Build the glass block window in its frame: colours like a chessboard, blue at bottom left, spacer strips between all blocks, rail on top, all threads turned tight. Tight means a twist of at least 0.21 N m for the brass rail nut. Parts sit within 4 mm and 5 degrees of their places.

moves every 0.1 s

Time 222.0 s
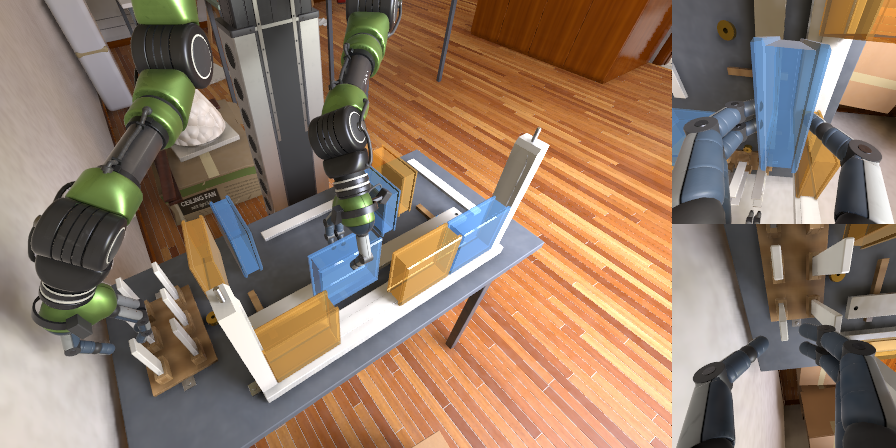C548 R408635308504600502584496553033t500474646i512524647m488524647e430559400 L501636351487599496553503415044t500530644i512469646m488469647e518555449

hold
hold
hold
L501496501
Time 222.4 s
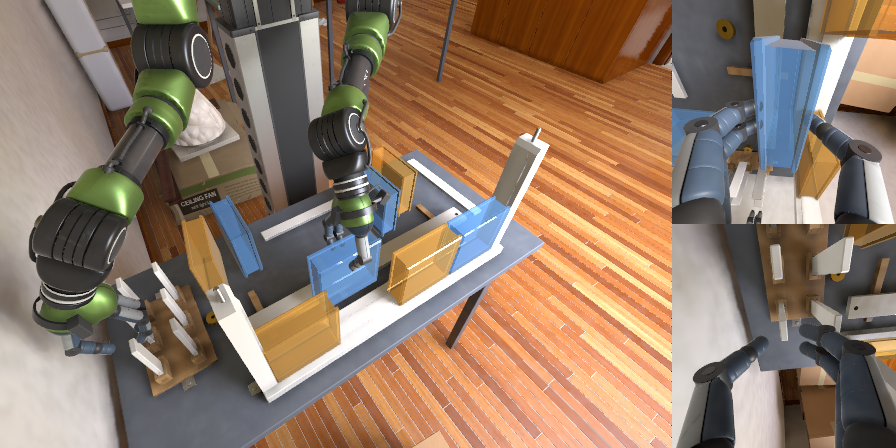C548 R408635308503600502584496553033t500474646i512524647m488524647e430559400 L501636351487599495553503415044t500530644i512469646m488469647e518555449

hold
R501498503
hold
R501498504
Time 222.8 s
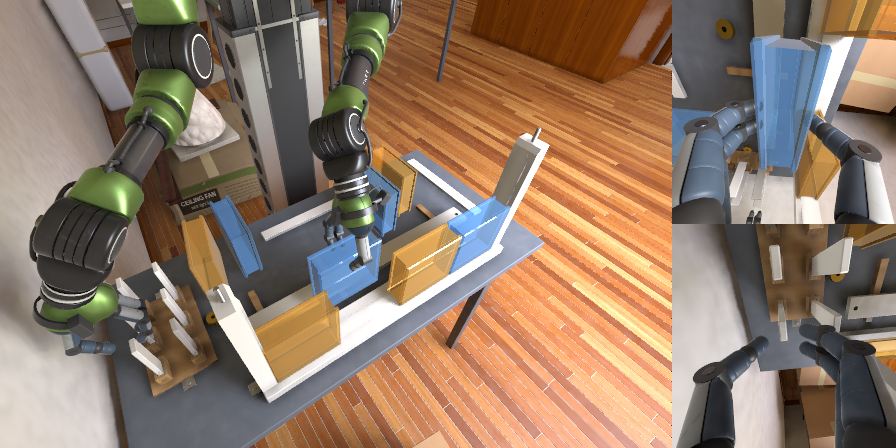C548 R409635308503600502584496553033t500474646i512524647m488524647e430559401 L501636350487599495553503415044t500530644i512469646m488469647e518555449

R500498503
hold
hold
hold
L504496497499500500500
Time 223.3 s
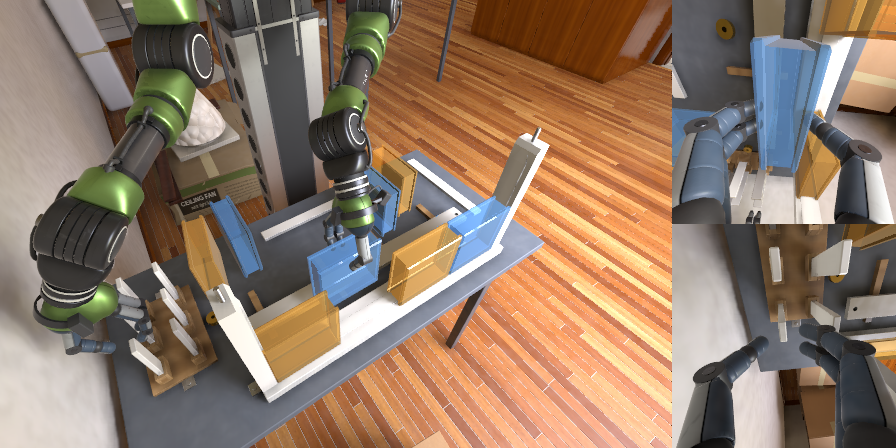C548 R408635308503600502584496553033t500474646i512524647m488524647e430559401 L501636350487599495553503415044t500530644i512469646m488469647e518555449

L508497492
L513497484
L515498479
L517498475
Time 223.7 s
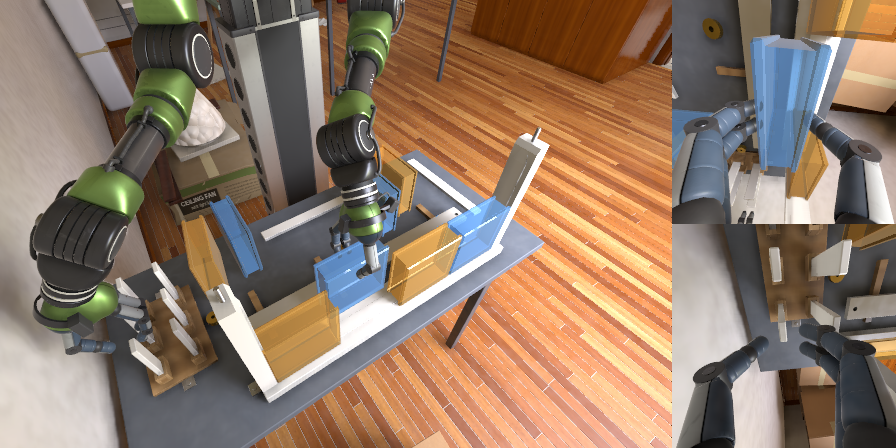C548 R408635308503600502584496553033t500474646i512524647m488524647e430559401 L505637345487599495553503415044t500530644i512469646m488469647e518553445

L518498473
L516498475
L514499480
L508502488
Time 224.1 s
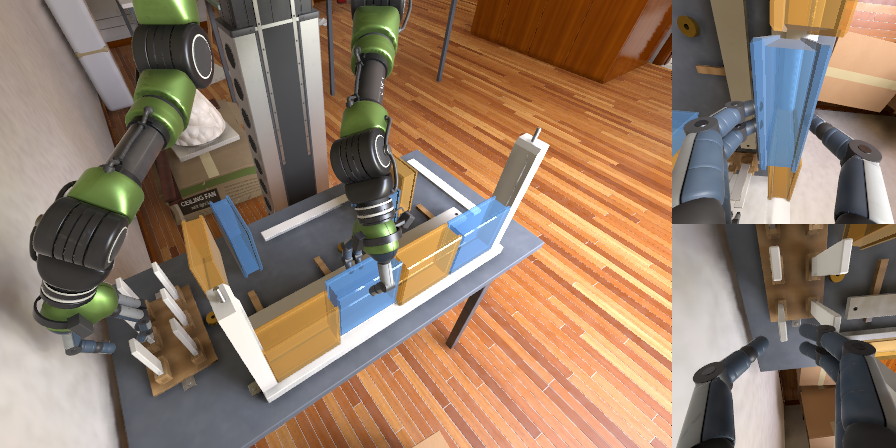C548 R408635308503600502584496553033t500474646i512524647m488524647e430559401 L510638337487599495553503415044t500530644i512469646m488469647e519547434

L504504495
L501505500
L500505502
hold
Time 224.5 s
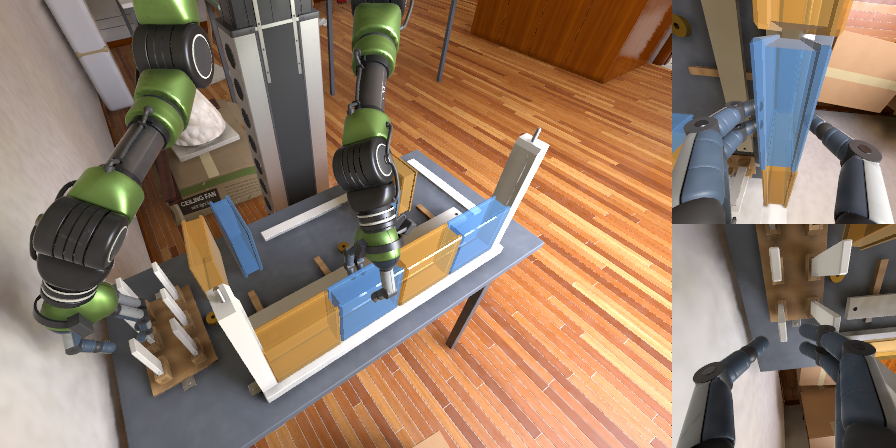C548 R408635308503600502584496553033t500474646i512524647m488524647e430560401 L511641336487599495553502415044t500530644i512469646m488469647e519544430

hold
L501498502
hold
hold
R500507501t500505500i500494500m500494500 L500502503t500489498i500510498m500510498
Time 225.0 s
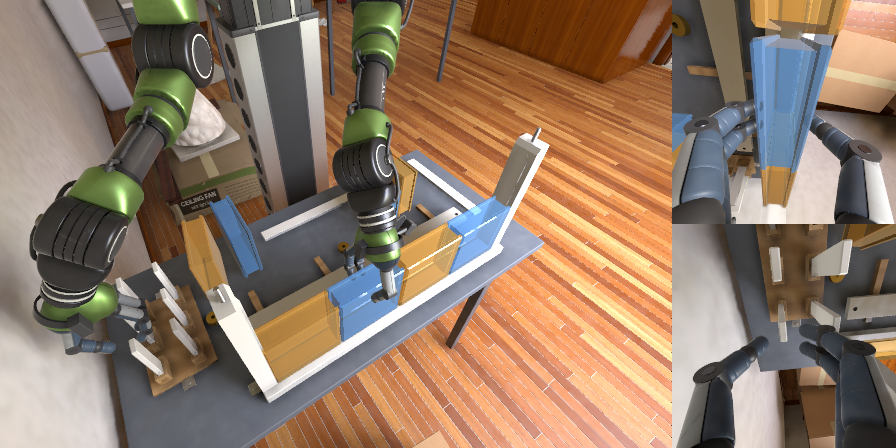C548 R408635308503600502584496553033t500475646i512524647m488524647e430559401 L511641336487599495553502415044t500530644i512469646m488469647e519543429

R500515501499500500500 Lt500499500i500501500m500501500
R500520501t500505500i500494500m500494500 Lt500501500i500498500m500498500
R500520500t500505500i500494500m500494500 L500499503t500502500i500497500m500497500
R500514500t500505500i500494500m500494500 L500490502t500502500i500496500m500496500
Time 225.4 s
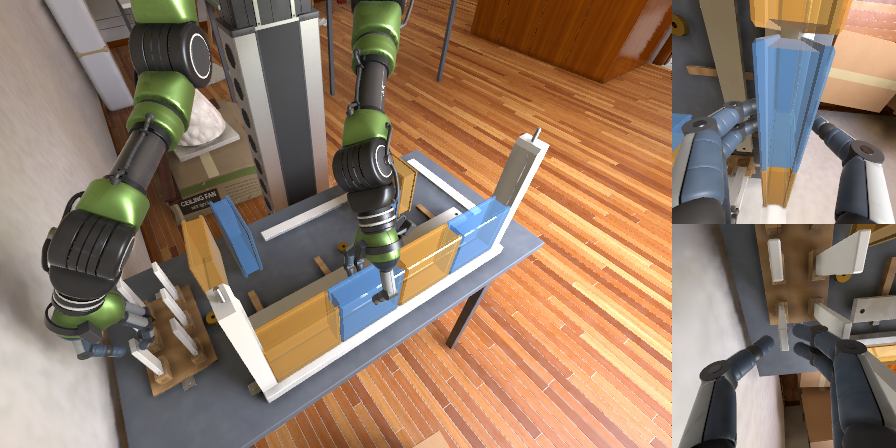C548 R408642308503600502584496553018t500481646i512517647m488516647e430559399 L511641336487599494553502415050t500534645i512467646m488467647e519543429

R500508501t500505500i500494500m500494500 L500480502t500507500i500493500m500492500
Rt500505500i500494500m500494500 L500473502t500508500
Rt500505500i500494500m500494500 L500472503t500506500
Rt500505500i500494500m500494500 L500479503t500502500i500498500
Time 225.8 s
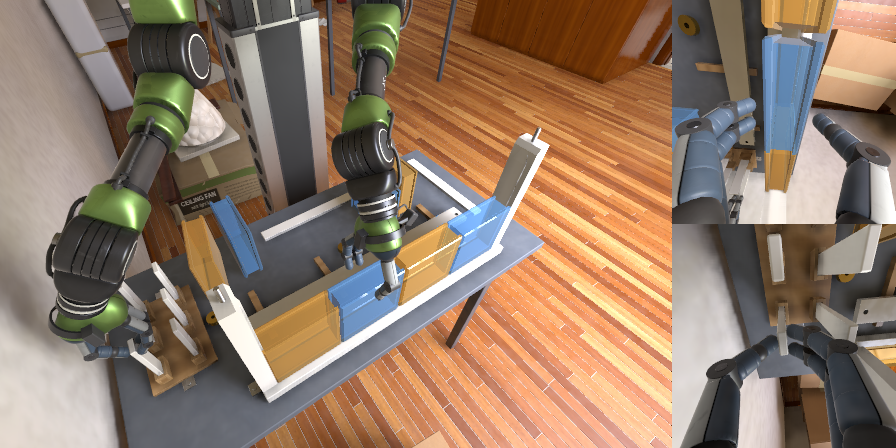C548 R408643308503600502584496553007t500486646i512511647m488511647e430559398 L511633336487599494553502415064t500541645i512461646m488460647e520547434

Rt500505498i500495498m500496498
Rt500516492i500488494m500488494
Rt500525485i500480489m500480489
Rt500528483i500478488m500478488
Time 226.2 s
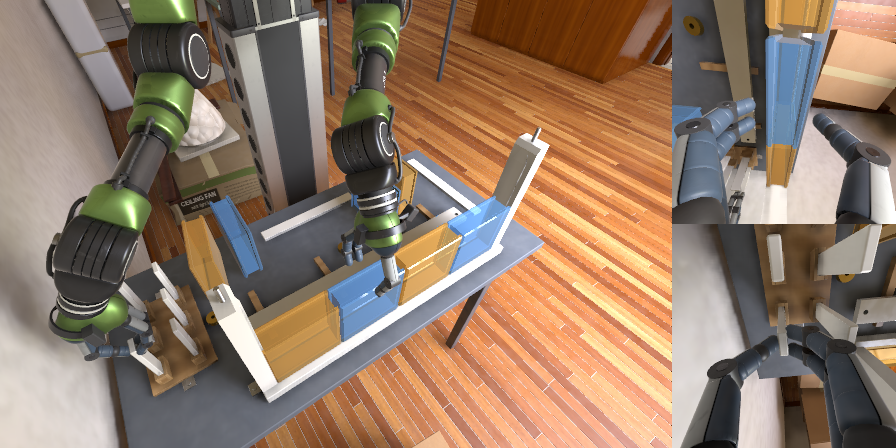C548 R408643308503600502584496553004t500488645i512509647m488509646e430559398 L511632336487599495553502415064t500541645i512461646m488460647e520548435

Rt500527484m500478488 L501499501499500500500
Rt500526485
hold
hold
hold
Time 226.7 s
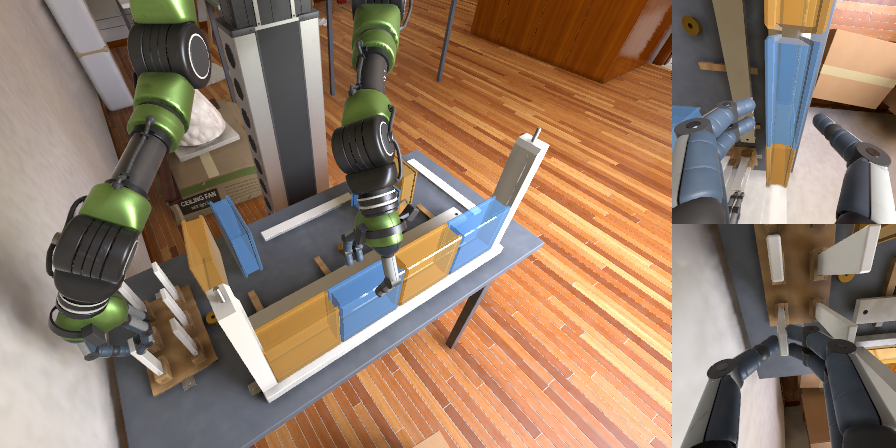C548 R408643308504600502584496553004t500489645i512509647m488509646e430559398 L511632336487599494553502415064t500541645i512461646m488460647e520548436

hold
L501498502
hold
hold
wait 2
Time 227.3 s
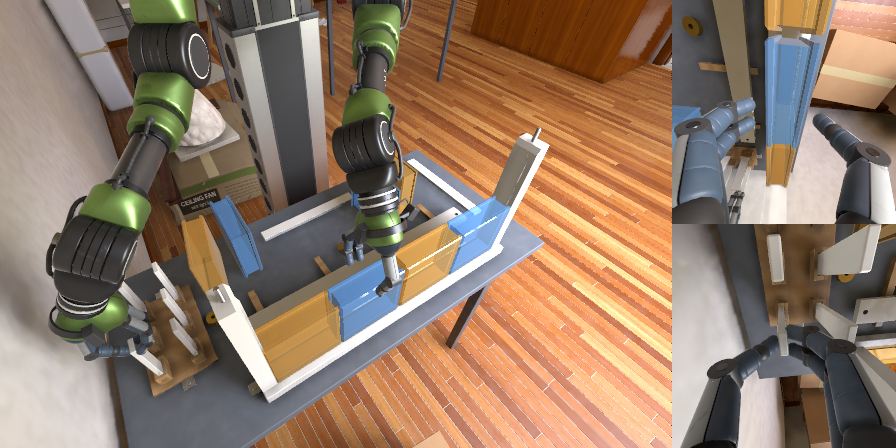C548 R408643308504600502584496553004t500489645i512509646m488509646e430559398 L511631336487599494553502415064t500541645i512461646m488460647e520548436

R501489501 L503493505500497500500t500499501m500501500
R501478501 L506487510501494500500
R505464500499500500500 L515483522501488499500
R512454498498500500500 L523482535502483499500
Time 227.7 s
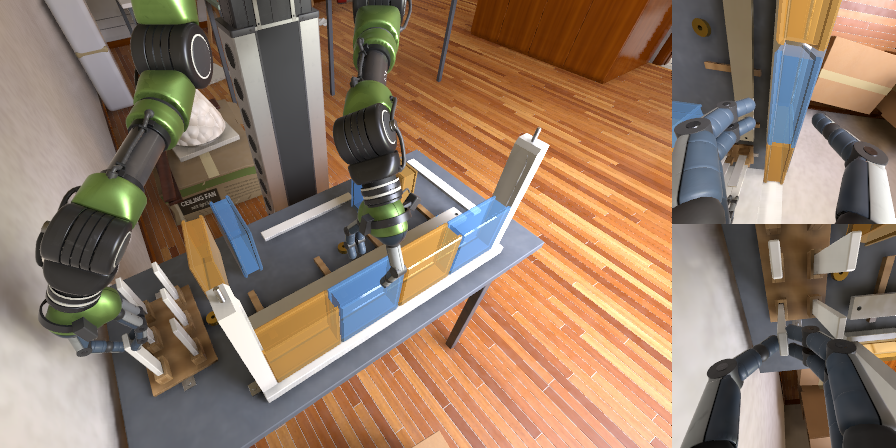C548 R409636308504600501584496553003t500489644i512509646m488509646e430559400 L513628340488599494560502420063t500540646i512461646m488461647e520550440

R526449495496500499500 L531486547502479499500
R541448493495500499500 L537490555503477499500
R553452496496499499500 L540496559503476499500
R559456503497499499500 L541500560503476498500
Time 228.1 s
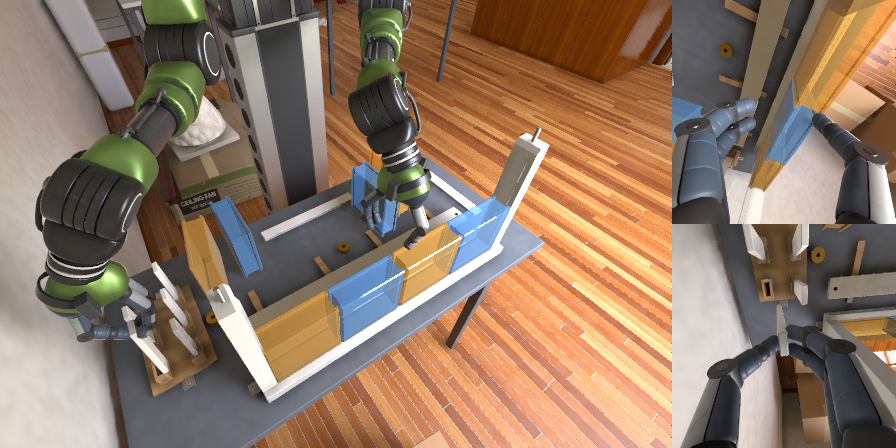C548 R422620306504600496584498554003t500489644i512509646m488509646e433560404 L525625357490599494578503438063t500540646i512461646m488461647e524558455

R561460514500499500500 L541504560503476499500
R561463524502499500500 L542507559503476499500
R560466531503499501500 L543513557503476499500
R560467534504500501500 L545518555503477499500
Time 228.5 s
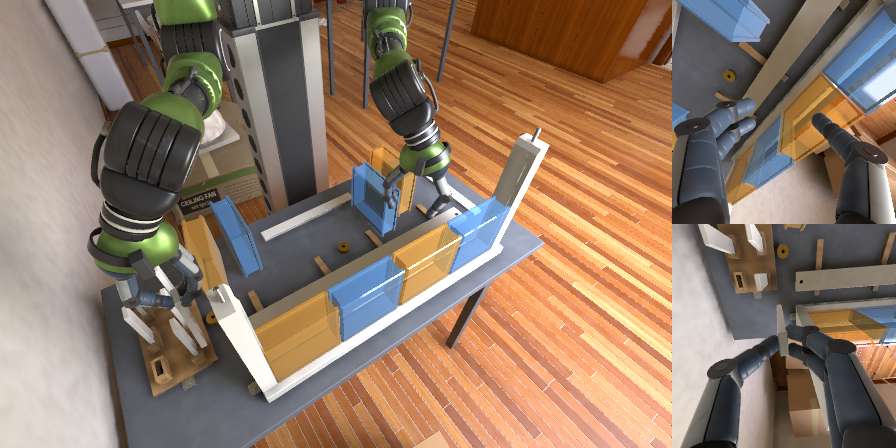C548 R442608313503600497584498555003t500489644i512509646m488509646e437561408 L538628376493600494592504461063t500540646i512461646m488461647e527562471

R562469532504500501500 L545522553503477500500
R565470527504500501500 L546525551503477500500
R568473520i500477488 L546527550503477500500
R571477515503501500500 L546528549503477500500
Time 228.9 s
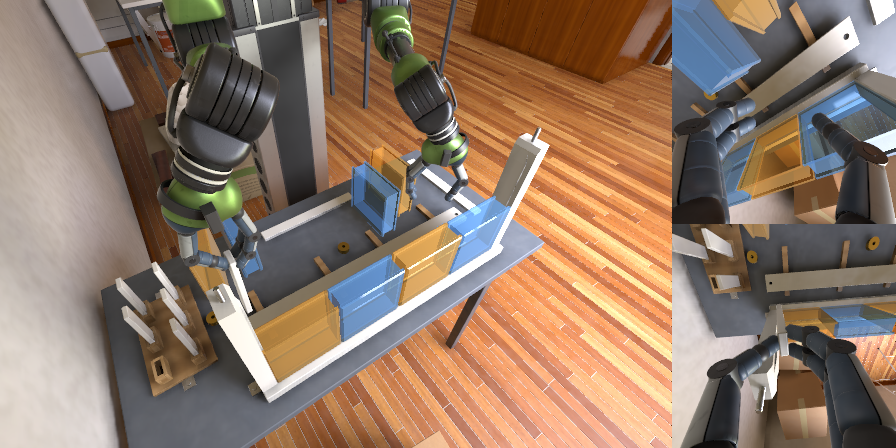C548 R462599322502600501584498555003t500489644i512509646m488509646e441561409 L553636393494600496599506486063t500540646i512461646m488461647e528564481

R573483510 L545528549503478500500
R573489506501501499500 L544528550503478500500
R567496504 L542528553503478500500
R558502503 L538528555503478499500
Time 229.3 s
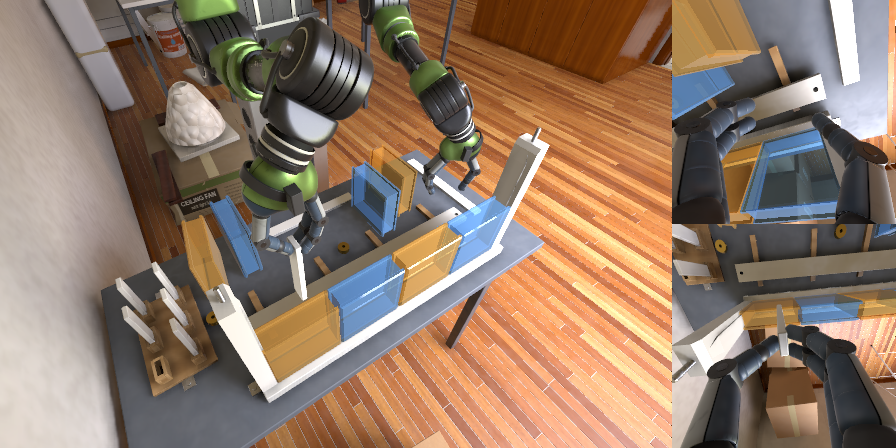C548 R485596325502600502584497554003t500489644i512509646m488509646e450559404 L567645410493600497599507511063t500540646i512461646m488461647e527564487

R543507502500501499500 L531529559502478499500
R529509501 L524529561502479498500
R515507501 L517529563501480498500
R506505501 L512530562501481498500
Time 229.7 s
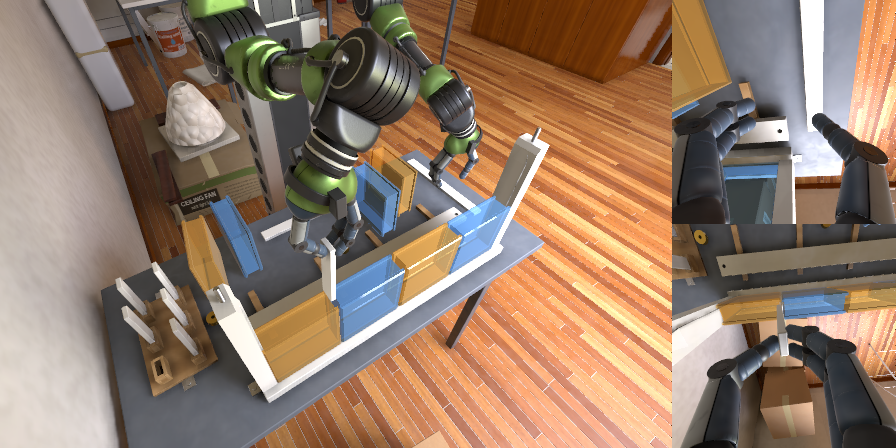C548 R495598325503600502585497553003t500489644i512509646m488509646e456557401 L574655430495600498594505534063t500540646i512461646m488461647e524564494

L508530556501482499500
R500501501 L506529547501484499500
L504523533501487499500
L503518523501490499500
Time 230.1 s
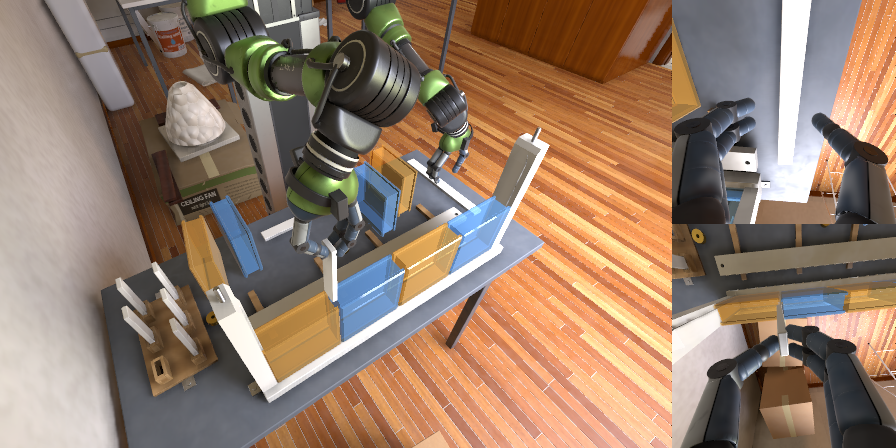C548 R496599326503600502585497553003t500489644i512509646m488509646e456557401 L576664444496600498586504550063t500540646i512461646m488461647e521563497

L501511512
L500507506
hold
hold
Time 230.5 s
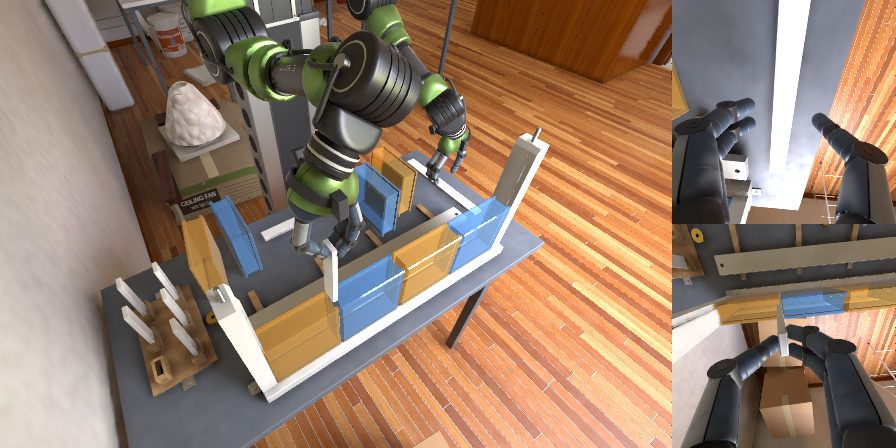C548 R496599325503600502585497553003t500489644i512509646m488509646e456557401 L576667446497600498584504554063t500540646i512461646m488461647e521563497

hold
hold
hold
R499500500
L499500500
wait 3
R498502501500500498500
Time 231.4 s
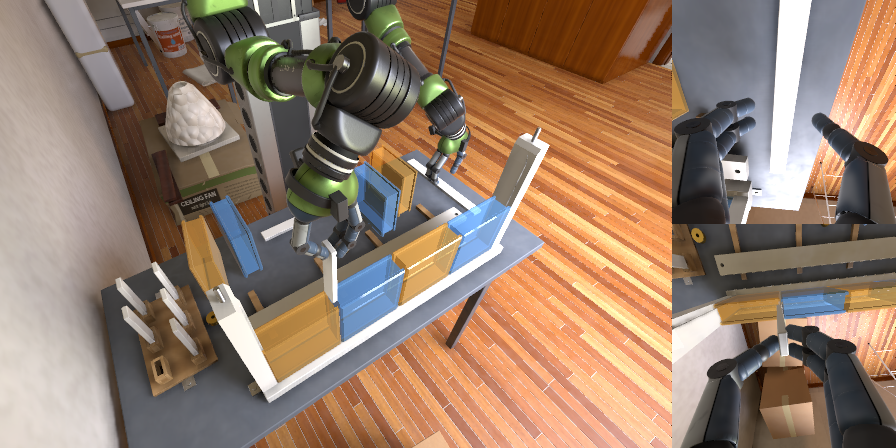C548 R495599325503600502585496553003t500489644i512509646m488509646e456557401 L576667446497600498584504553063t500540646i512461646m488461647e521563497

R498505502501500496500
R497509502
R498510502
R499511501
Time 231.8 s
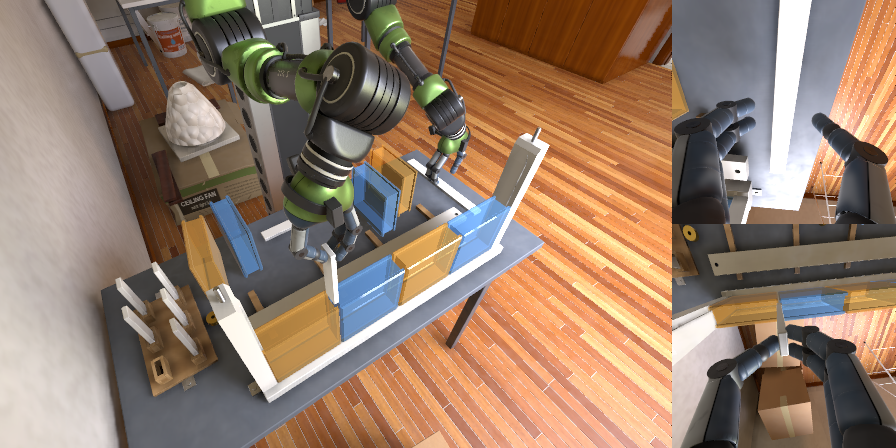C548 R495602326506600503585493553003t500489644i512509646m488509646e455557401 L576667446497600498584504553063t500540646i512461646m488461647e521563497

R500509501
R500508501t500525486i500477487m500477488
R499506501
R499504501
